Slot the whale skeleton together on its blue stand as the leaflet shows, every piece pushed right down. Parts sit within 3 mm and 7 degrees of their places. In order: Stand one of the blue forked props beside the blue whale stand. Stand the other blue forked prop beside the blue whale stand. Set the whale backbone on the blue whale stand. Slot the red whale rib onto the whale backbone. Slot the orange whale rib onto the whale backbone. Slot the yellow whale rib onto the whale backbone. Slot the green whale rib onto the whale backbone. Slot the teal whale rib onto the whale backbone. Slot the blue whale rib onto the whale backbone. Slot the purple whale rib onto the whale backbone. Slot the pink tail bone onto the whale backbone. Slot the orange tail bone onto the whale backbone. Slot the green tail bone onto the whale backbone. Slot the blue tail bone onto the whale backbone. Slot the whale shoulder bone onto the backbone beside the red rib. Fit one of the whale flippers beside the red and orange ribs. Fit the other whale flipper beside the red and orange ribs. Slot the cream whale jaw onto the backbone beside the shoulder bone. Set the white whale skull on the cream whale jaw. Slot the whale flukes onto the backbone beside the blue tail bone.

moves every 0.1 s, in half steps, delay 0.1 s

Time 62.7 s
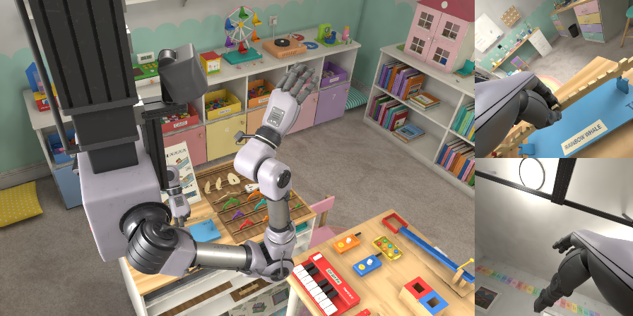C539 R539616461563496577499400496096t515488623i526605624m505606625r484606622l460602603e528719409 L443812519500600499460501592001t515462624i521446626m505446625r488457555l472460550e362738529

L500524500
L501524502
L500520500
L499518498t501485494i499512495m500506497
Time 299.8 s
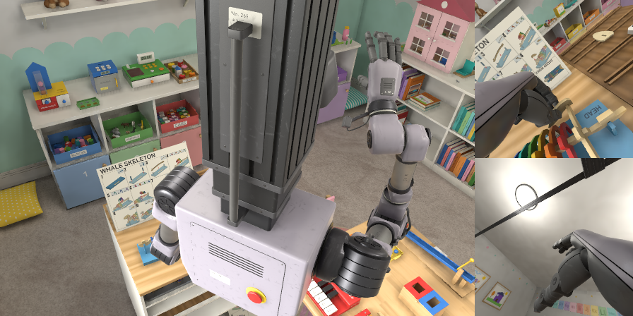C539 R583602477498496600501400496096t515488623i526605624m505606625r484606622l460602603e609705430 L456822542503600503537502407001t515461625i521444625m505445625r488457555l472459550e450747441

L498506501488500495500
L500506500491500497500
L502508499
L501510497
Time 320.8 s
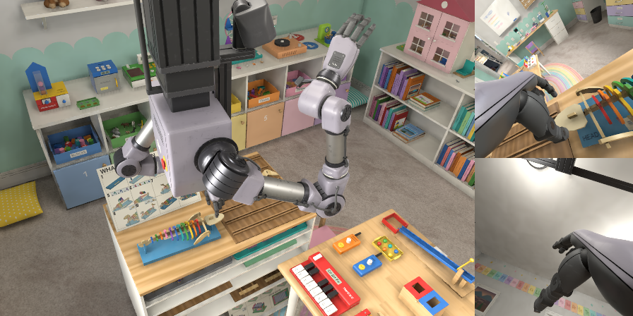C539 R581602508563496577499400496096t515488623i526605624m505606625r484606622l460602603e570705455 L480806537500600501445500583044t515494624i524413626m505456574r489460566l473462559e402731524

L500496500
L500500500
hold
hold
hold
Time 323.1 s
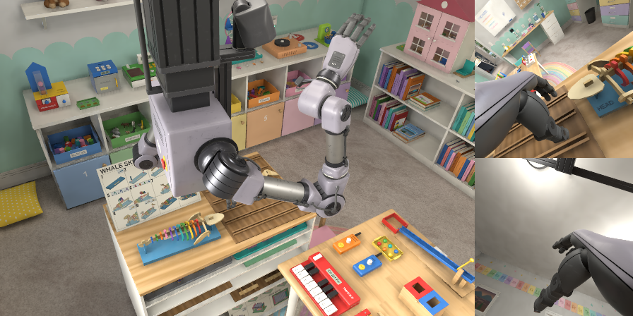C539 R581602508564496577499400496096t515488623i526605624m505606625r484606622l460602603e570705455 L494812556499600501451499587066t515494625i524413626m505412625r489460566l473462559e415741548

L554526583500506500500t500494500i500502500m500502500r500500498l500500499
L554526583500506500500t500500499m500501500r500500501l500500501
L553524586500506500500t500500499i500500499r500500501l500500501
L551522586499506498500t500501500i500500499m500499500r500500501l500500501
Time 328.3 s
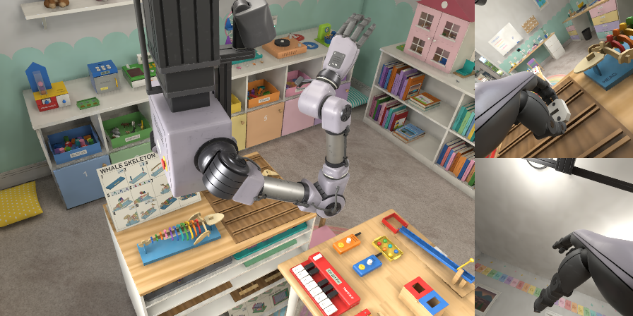C539 R581602508563496577499400496096t515488623i526605624m505606625r484606622l460602603e570705455 L499817570507598484461518590042t515484624i523426625m505427625r488458556l472460551e423740569

L438474419487498494500
L436474418488498495500
L441478420488498495500
L446482425490498495500
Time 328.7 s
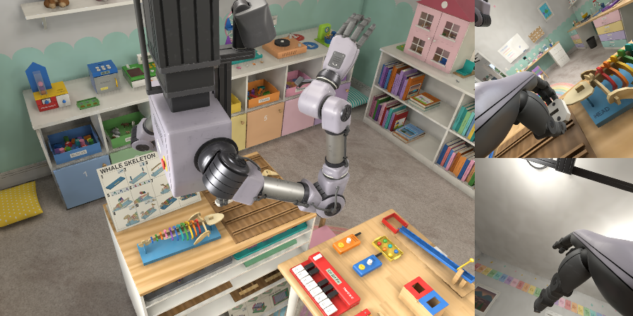C539 R581602508563496577499400496096t515488623i526605624m505606625r484606622l460602603e570705455 L485811552511596475460527588042t515484624i523426625m505427625r488458556l472460551e407732564

L455488439492498496500
L470502459493498498500
L485516480
L496512493497500499500
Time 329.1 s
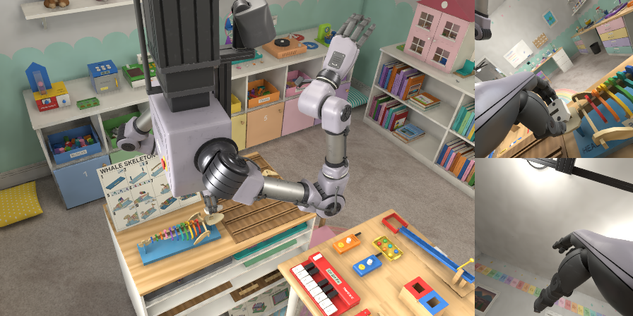C539 R581602508563496577499400496096t515488623i526605624m505606625r484606622l460602603e570705455 L475809538514594470460533585042t515484624i523426625m505427625r488458556l472460551e397727556

L499504498
hold
hold
L500502500502500499500
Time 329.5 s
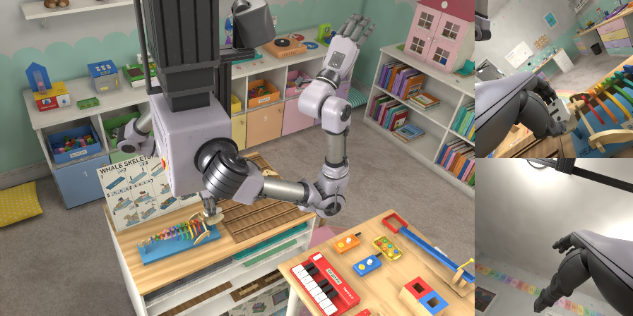C539 R581602508564496577499400496096t515488623i526605624m505606625r484606622l460602603e570705455 L475810537515594469460535585042t515484624i523426625m505427625r488458556l472460551e398728555

L500502500503498497500
L501502497505498496500
L501502496505498496500
L501502496505498496500
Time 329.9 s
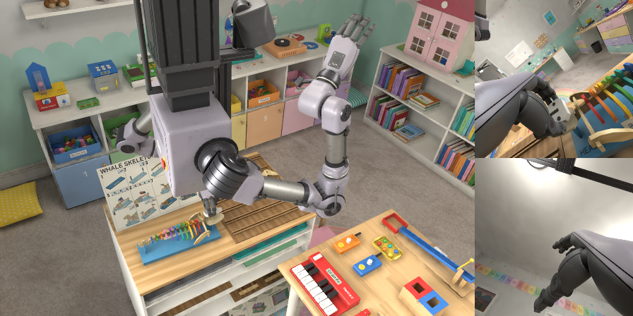C539 R581602508563496577499400496096t515488623i526605624m505606625r484606622l460602603e570705455 L475811537517594471460533585042t515484624i523426625m505427625r488458556l472460551e397727554

L499504498503498497500t502484498m500509497r500499500l500499500
L500510500501498497500
L500516500
L499514498
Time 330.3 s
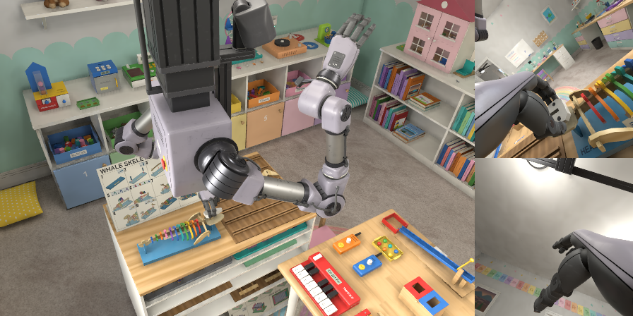C539 R581602508564496577499400496096t515488623i526605624m505606625r484606622l460602603e570705455 L475812537519595474459532585042t516484625i523426625m505428625r488457556l472460551e397727552

L499510498
L502506499i500506499
L502502499
L501500497
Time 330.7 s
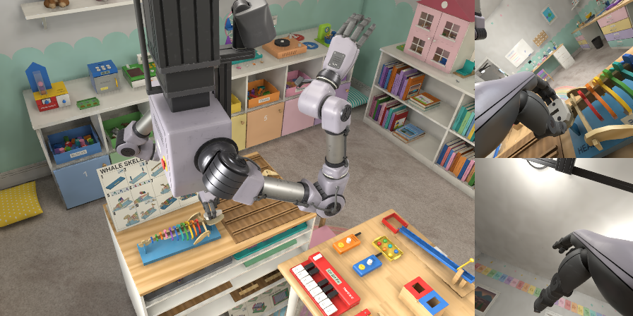C539 R581602508564496577499400496096t515488623i526605624m505606625r484606622l460602603e570705455 L475814537519594474459532585042t516484625i523426625m505428625r488457556l472460551e398729550

L503500495503500501500
L504500492513500506500
L505502490523500512500
L503504491528500514500
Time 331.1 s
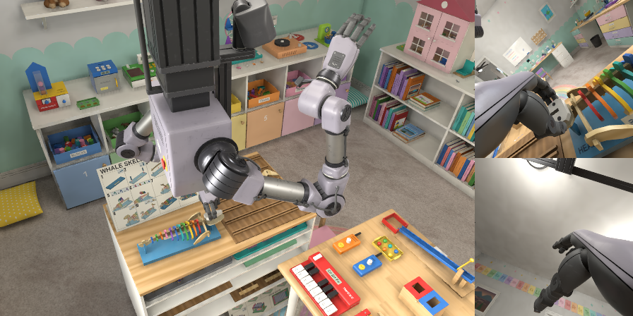C539 R581602508564496577499400496096t515488623i526605624m505606625r484606622l460602603e570705455 L476814536518596477459528587042t516484625i523426625m505428625r488457556l472460551e398729547

L501504491530500514500
L502504493530500514500
L504504494525500513500
L503502497515500508500
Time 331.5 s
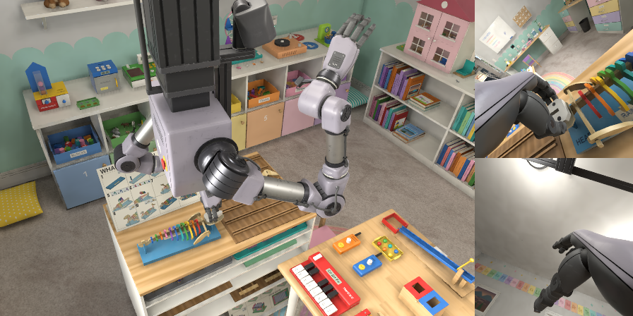C539 R581602508564496577499400496096t515488623i526605624m505606625r484606622l460602603e570705455 L476815535508600498457505590042t516484625i523426625m505428625r488457556l472460551e401731527

hold
hold
hold
L500504500499502503500
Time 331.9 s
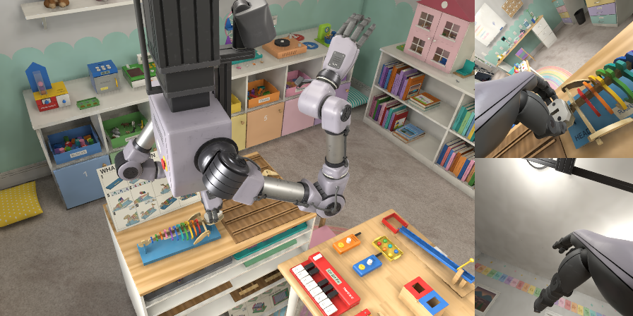C539 R581602508564496577499400496096t515488623i526605624m505606625r484606622l460602603e570705455 L476815535504600505457498590042t516484625i523426625m505428625r488457556l472460551e404732521

L500506500499504504500t500484497
L501506502
L500508500
L500508500
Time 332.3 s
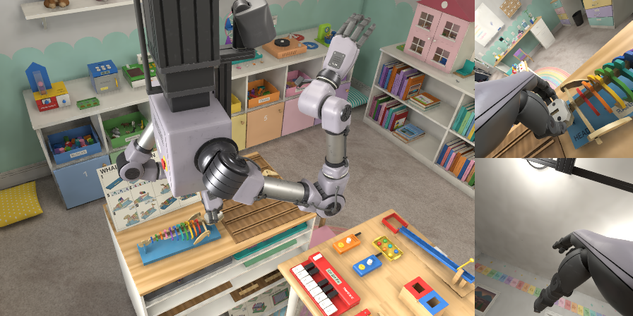C539 R581602508564496577499400496096t515488623i526605624m505606625r484606622l460602603e570705455 L476816535503600504459497591042t515484625i523426625m505428625r488457556l472460551e405733521

L500508500
hold
hold
hold
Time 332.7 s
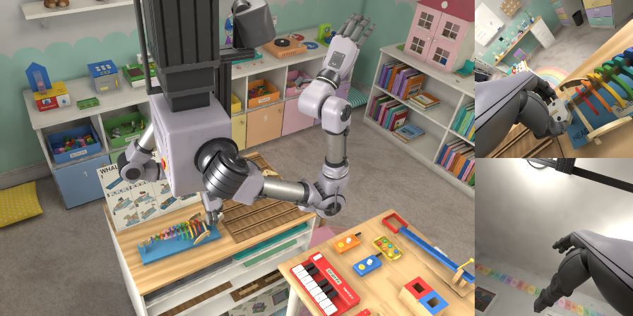C539 R581602508564496577499400496096t515488623i526605624m505606625r484606622l460602603e570705455 L476818535503600504459497591042t515484625i523426625m505427625r488457556l472460551e406733521

Lt500488499i500504500m500507498
Lt500496500i500501500m500502499
Lt500501500i500499500m500499500
hold
Lt500501500i500499500
Li500499500m500499500
L502500499498500501500t500503500i500497500m500497500
Lt500506500i501493500m500491500r500501503l500501502
L500500500t500505500r500501505l500501504
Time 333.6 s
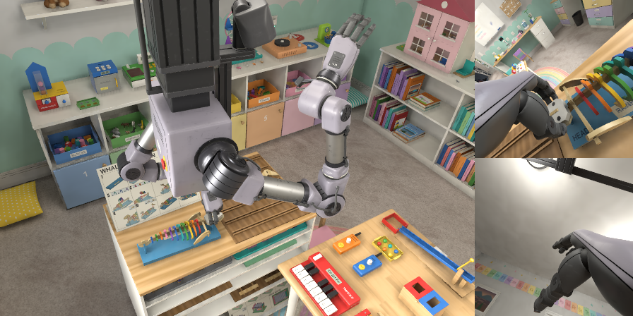C539 R581602508564496577499400496096t515488623i526605624m505606625r484606622l460602603e570705455 L476818535502600504459497591047t515486625i523424625m505425625r488457556l472460551e406733521

Lt500502500r500501505l500501504
Li500498500r500501505l500501505
Lt500499500r500501505l500501504
L500498500r500501504l500501504
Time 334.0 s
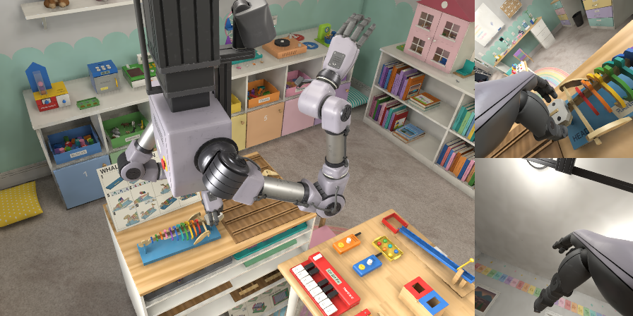C539 R581602508564496577499400496096t515488623i526605624m505606625r484606622l460602603e570705455 L476818535502600504459498591059t515491625i524417625m505417625r488459562l473461556e406733522

L500488500l500501502
L500474500
L500460500
L500452500
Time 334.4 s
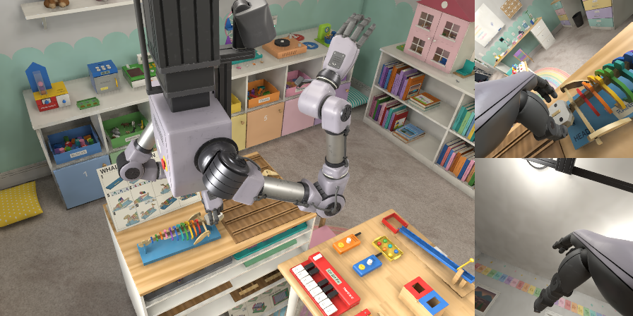C539 R581602508564496577499400496096t515488623i526605624m505606625r484606622l460602603e570705455 L476815535502600504459498591058t515490625i524417625m505417625r489460566l473462559e405733521

L500460500
L500472500
L500486500
L500496500
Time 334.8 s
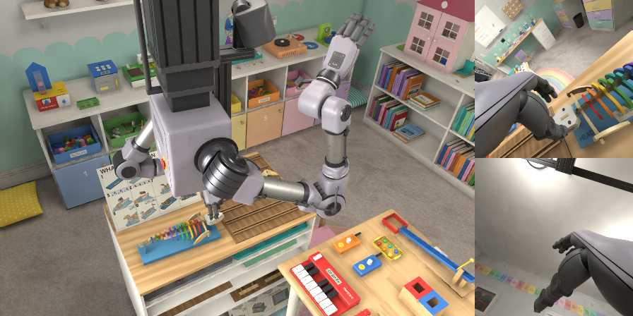C539 R581602508563496577499400496096t515488623i526605624m505606625r484606622l460602603e570705455 L476806535502600504459498591058t515490625i524417625m505417625r489460566l473462559e402730520

hold
hold
B499501497
B496507487
B493516473
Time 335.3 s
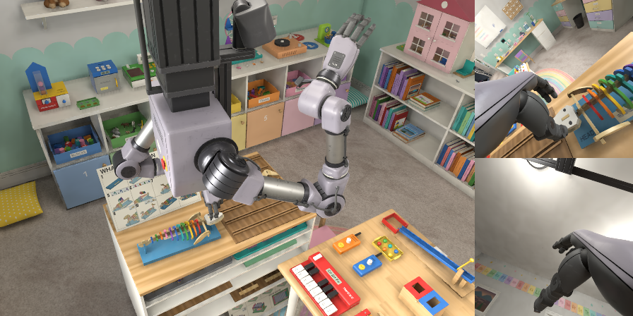C539 R581602508564496577499400496096t515488623i526605624m505606625r484606622l460602603e570705455 L476806535502600504459498591058t515490625i524417625m505417625r489460566l473462559e402730521

B489526458
B486533447
B484538437
B483542432
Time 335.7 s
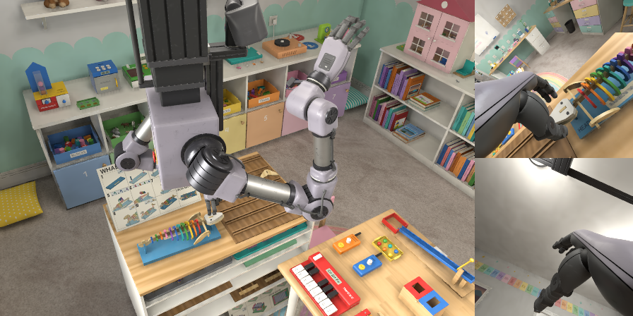C539 R575602502572496569498400497096t515488623i526605624m505606625r484606622l460602603e558705450 L475806541503600503470498595058t515490625i524417625m505417625r489460566l473462559e399730536

B483545427
B483545427
B484542431
B485538437
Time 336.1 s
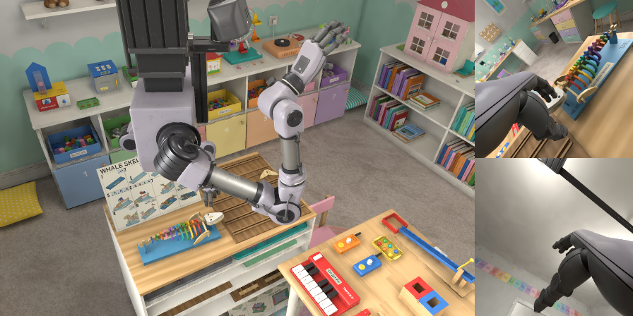C539 R563602494585497552498400497096t515488623i526605624m505606625r484606622l460602603e535705447 L473806554503600503491497600058t515490625i524417625m505417625r489460566l473462559e399730565

B486534443
B488528453
B492519468
B495511481
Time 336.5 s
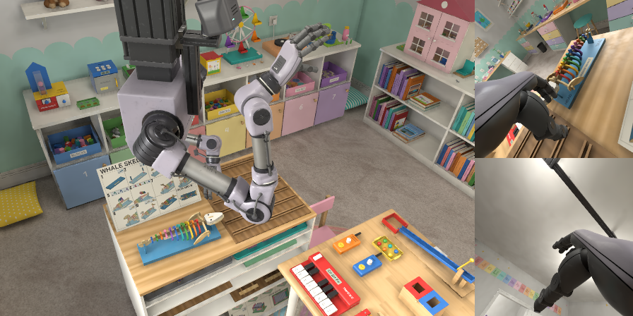C539 R552602489593497536497400497096t515488623i526605624m505606625r484606622l460602603e517705448 L474806565504600502509497600058t515490625i524417625m505417625r489460566l473462559e403730588

hold
hold
hold
hold
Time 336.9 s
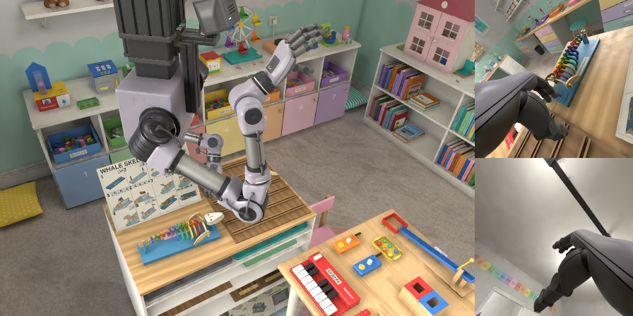C539 R550602488594496533497400498096t515488623i526605624m505606625r484606622l460602603e514705449 L475806566504600502512498599058t515490625i524417625m505417625r489460566l473462559e404730592

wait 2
Li500499500
Lt500504500i501495501m500508497
Lt500511500i501487501m500528483
Lt500518499i501485500m500537465
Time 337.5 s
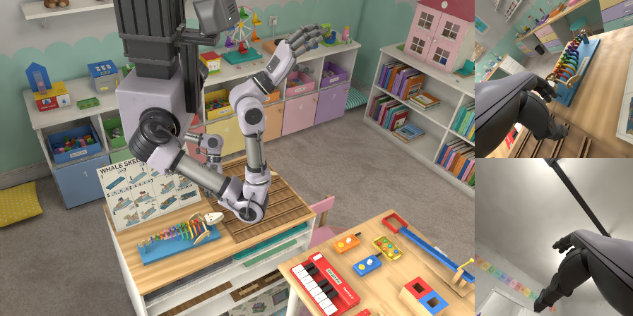C539 R551602488594496533497400498096t515488623i526605624m505606625r484606622l460602603e514705449 L475806566504600502512498599059t515491625i524415626m505419624r489460566l473462559e404730592

Lt500518498i501485498m500529460
Lm500513471
Lm500502487
Lm500501494
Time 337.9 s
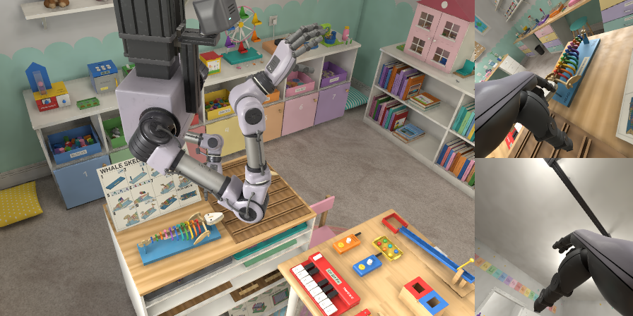C539 R551602488594496533497400498096t515488623i526605624m505606625r484606622l460602603e514705449 L475806566504600502512498599068t515510623i526397625m505457582r489460566l473462559e404730592

Lm500500495
Lm500500496
hold
hold
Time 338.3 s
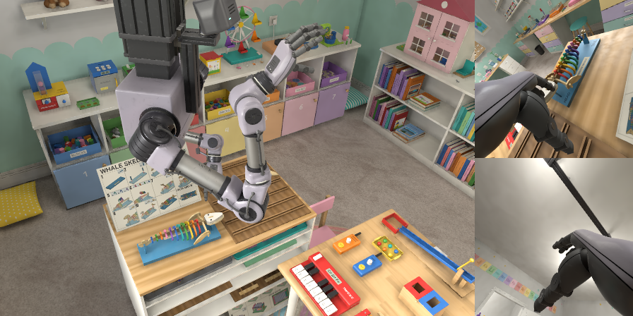C539 R551602488594496533497400498096t515488623i526605624m505606625r484606622l460602603e514705449 L475806566504600502512498599071t515512623i526396624m505457575r489460566l473462559e404730592

hold
L511504509502494499500t500493501i499506501
L523508520502488499500t500489501i499509501
L538514532504482499500t500487501i499511501
L551520542506476498500t500489498i499511499
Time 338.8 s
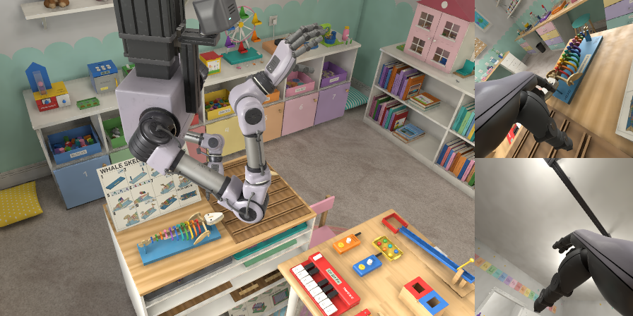C539 R551602488594496533497400498096t515488623i526605624m505606625r484606622l460602603e514705449 L477807568504600503507497600062t515506624i525401625m505457574r489460566l473462559e406731595

L563524551506470498500t500489493i499511494
L569526558506466498500t500489488i499511489
L573528563508464498500t500490487i499510486
L570526561508464498500t500490491i499509490
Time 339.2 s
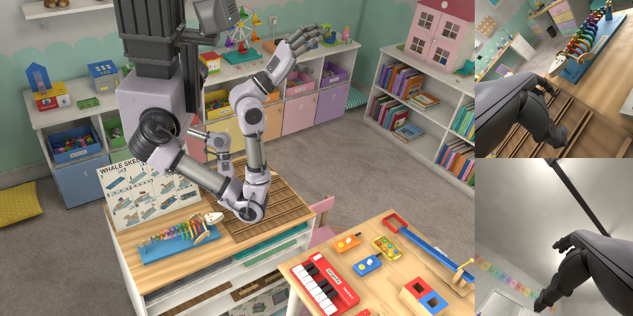C539 R551602488594496533497400498096t515488623i526605624m505606625r484606622l460602603e514705449 L490812579503600508486493599038t515490618i524417620m505457574r489460566l473462559e415733609

L571526563505464496500t500499500i500501500
L569526564505464496500t500497499i500503500m500500498r500500499l500500499
L570526566505464496500t500500498i500501498m500500499r500500501l500500501
L570524566505464496500m500500501
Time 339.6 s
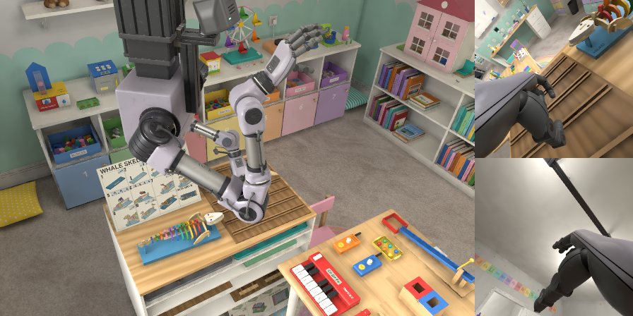C539 R551602488594496533497400498096t515488623i526605624m505606625r484606622l460602603e514705449 L506818593501599513459489591029t515484611i524423613m505457574r489460565l473462559e425734620

L569524570505464496500t500498499i500501499m500500501l500500501
L569524570505464496500t500497500i500504500r500500499l500500499
L567524571503464497500t500494499i499506498m500500497r500500497l500500497
L567524571503464495500t500499500i500501500m500499500r500501500l500500499
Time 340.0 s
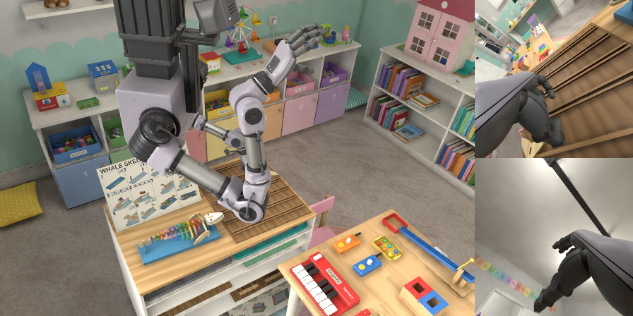C539 R551602488594496533497400498096t515488623i526605624m505606625r484606622l460602603e514705449 L521823608499599516436487576024t515481608i523427610m505457574r489460566l473462560e436736624

L565522571503464495500i500498500m500500501l500500501
L565522570503464497500
L558520563503468497500
L549520554503474495500t500501500
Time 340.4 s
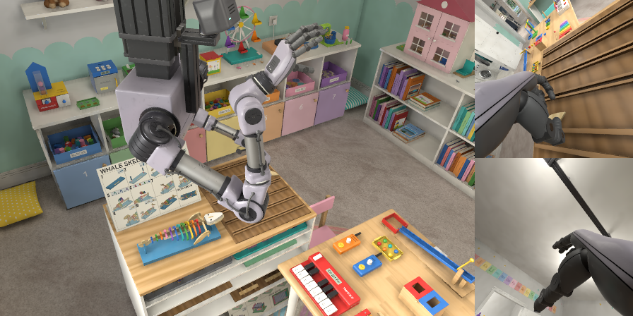C539 R551602488594496533497400498096t515488623i526605624m505606625r484606622l460602603e514705449 L536828624497599516418489555023t515480608i523427609m505456574r489461566l473462559e448738626

L530524534503484497500
L513526515504492499500
L503516501
L500506500
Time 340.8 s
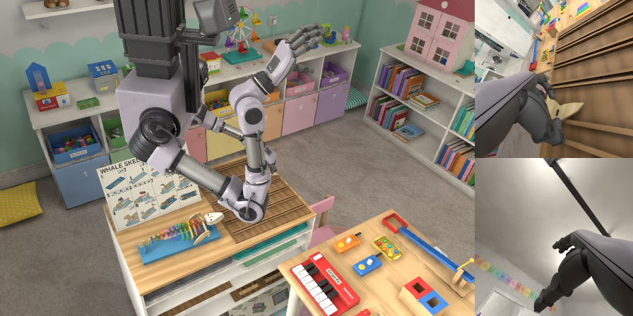C539 R551602488594496533497400498096t515488623i526605624m505606625r484606622l460602603e514705449 L544833632497599517410490543024t515480608i523427609m505457575r489461566l473462560e456740623

L500502500500500500500
hold
hold
L497508499
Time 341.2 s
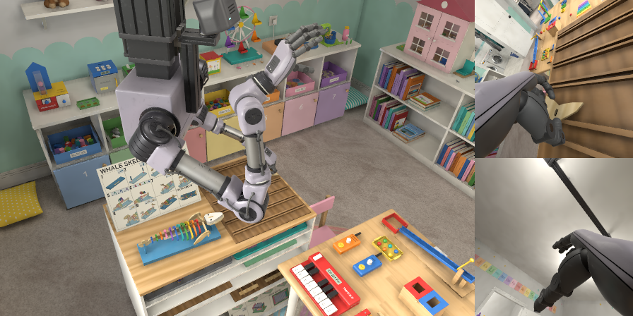C539 R551602488594496533497400498096t515488623i526605624m505606625r484606622l460602603e514705449 L544834632497599517410490543024t515480608i523427609m505457575r489461566l473462560e457741623

L495518497501498502500
L496524499
L499524503
L499522504
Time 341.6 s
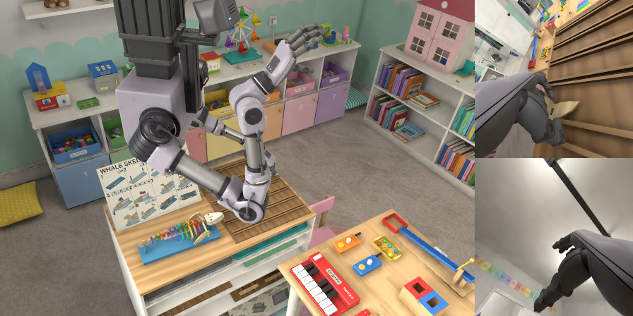C539 R551602488594496533497400498096t515488623i526605624m505606625r484606622l460602603e514705449 L543837632496598517410489542024t515480608i523427609m505457575r489461566l473462560e458742621

L499520503
L501510502
hold
hold
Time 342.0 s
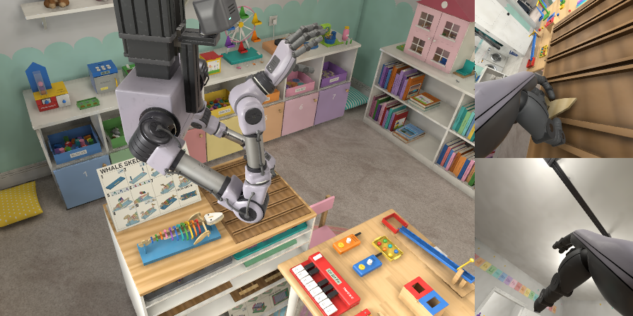C539 R551602488594496533497400498096t515488623i526605624m505606625r484606622l460602603e514705449 L543841632496598517410489542024t516480608i523427609m505457575r489461566l473462560e461743619

Lt500498501i500501501
Lt500494500i500505500
hold
Li500505500
Lt500498501i499505500
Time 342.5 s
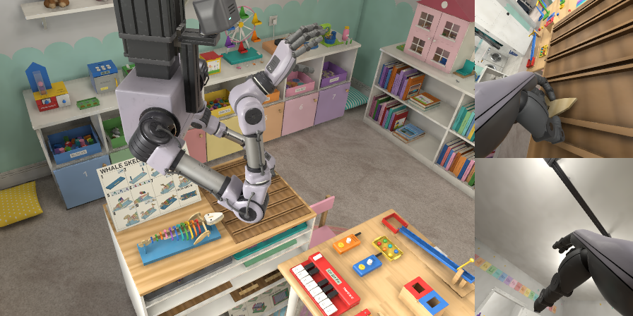C539 R551602488594496533497400498096t515488623i526605624m505606625r484606622l460602603e514705449 L543841633496598517410489542018t515477608i523431609m505457575r489461566l473462560e461743619

Li499505500
Lt500500501i500501500
Lt500501500i500501499m500500499r500499499l500500499
Lt501498499i500503498m500500497r500500497l500500497
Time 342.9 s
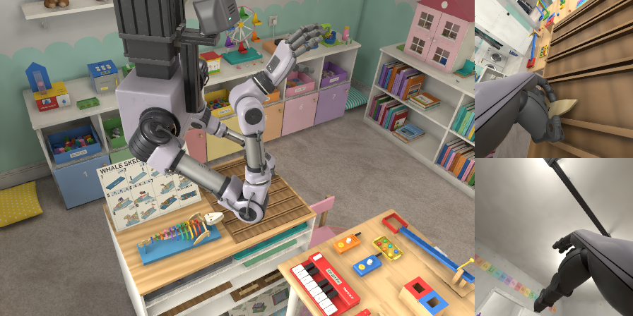C539 R551602488594496533497400498096t515488623i526605624m505606625r484606622l460602603e514705449 L543841632496598517410489542015t515476608i523434610m505457575r489461566l473462560e461743619

hold
Lt500497500i499504499m500500497r500500497
Lt500497500i500505499m500500497r500500497l500500498
Lm500500497r500500497l500500498
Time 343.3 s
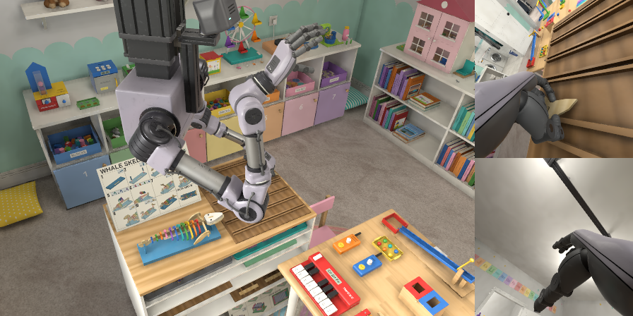C539 R551602488594496533497400498096t515488623i526605624m505606625r484606622l460602603e514705449 L543841632496598517410489542014t516475607i523435609m505456571r489460563l473462557e461743619

Lm500500497r500500497l500500498
L498496501m500500497l500500498
L498488501
L500480500m500500497r500499499l500499498
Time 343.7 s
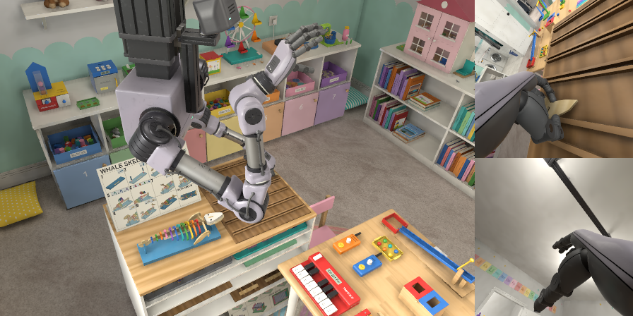C539 R551602488594496533497400498096t515488623i526605624m505606625r484606622l460602603e514705449 L543840632496598517410489542014t515475608i522435610m505456567r489460559l473462554e460743619

L503476501
L501464502498504501500
L499454503498510501500t501499499i500503499m500499500r500499499l500499500
L499460504501520504500t500499499i500502499m500500501r500499500
